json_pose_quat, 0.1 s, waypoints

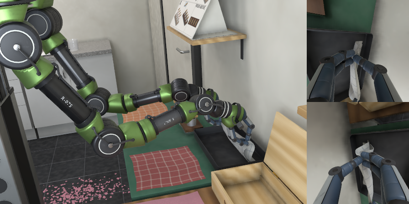R 767 -108 105, 48 0 -88, -88 1 -48, 0, tips 0 2 142, 12 15 146, -12 17 145. L 743 101 93, 48 0 -88, 88 1 48, 0, tips 0 -3 142, 12 -15 145, -12 -17 145. Base. Camera 308 -1083 695, 12 92 -37, 98 -17 -10
{"right": {"position": [0.767, -0.108, 0.105], "rotation": [0.174, -0.683, 0.687, -0.176], "gripper": 0.000, "thumb": [0.000, 0.002, 0.142], "index": [0.012, 0.015, 0.146], "middle": [-0.012, 0.017, 0.145]}, "left": {"position": [0.743, 0.101, 0.093], "rotation": [0.177, 0.682, 0.688, 0.175], "gripper": 0.000, "thumb": [0.000, -0.003, 0.142], "index": [0.012, -0.015, 0.145], "middle": [-0.012, -0.017, 0.145]}, "base": [0.000, 0.000, 0.000]}

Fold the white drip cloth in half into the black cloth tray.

{"right": {"position": [0.768, -0.108, 0.091], "rotation": [0.179, -0.681, 0.687, -0.177], "thumb": [0.000, 0.011, 0.137], "index": [0.012, 0.006, 0.142], "middle": [-0.012, 0.012, 0.143]}, "left": {"position": [0.742, 0.102, 0.092], "thumb": [0.000, -0.011, 0.137], "index": [0.012, -0.006, 0.142], "middle": [-0.012, -0.012, 0.143]}}
